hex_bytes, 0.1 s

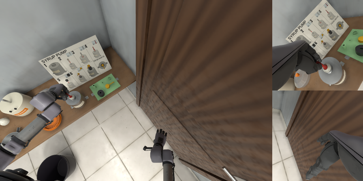R 164 1016 -4, 10 99 -3, 34 0 94, 96, tips 15 -12 123, 26 105 124, 5 106 125, -16 106 122, -40 102 103. L -456 750 267, 0 100 0, 23 0 -97, 3, tips 15 -37 124, 21 -55 126, 5 -54 125, -12 -41 60, -28 -39 53. Base. Camera 1705, 0 93 36, 100 0 0

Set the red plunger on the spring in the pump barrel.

8008008008008008000008008008008008008008008008008008008008008008007FD7FF830800800800FFF800800800800800800800800800800800800800800800800800800
